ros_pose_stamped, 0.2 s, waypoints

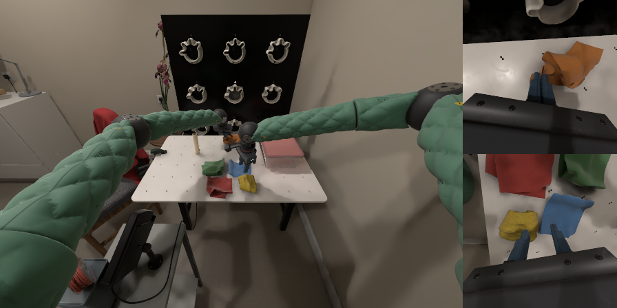R 770 -34 101, 15 7 -99, 89 42 17, 41. L 1135 76 57, 47 -13 -87, -28 -96 0, 2. Base. Head 2 36. Camera 156 2 637, 80 3 -60, 4 -100 0
right_pose: {position: {x: 0.7702, y: -0.0340, z: 0.1014}, orientation: {x: 0.536, y: 0.840, z: 0.072, w: 0.046}}
right_gripper: {position: 0.0406}
left_pose: {position: {x: 1.1346, y: 0.0756, z: 0.0574}, orientation: {x: 0.958, y: -0.135, z: 0.251, w: 0.034}}
left_gripper: {position: 0.0022}
base: {forward: 0.0000, left: 0.0000, turn_left: 0.000}
head: {pan: 0.035, tilt: 0.630}

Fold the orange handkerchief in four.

right_pose: {position: {x: 0.7704, y: -0.0337, z: 0.1011}, orientation: {x: 0.536, y: 0.839, z: 0.076, w: 0.048}}
left_pose: {position: {x: 1.1243, y: 0.0655, z: 0.1368}, orientation: {x: 0.961, y: -0.130, z: 0.242, w: 0.035}}
left_gripper: {position: 0.0030}
base: {forward: -0.0001, left: 0.0000, turn_left: 0.000}
head: {pan: 0.022, tilt: 0.614}
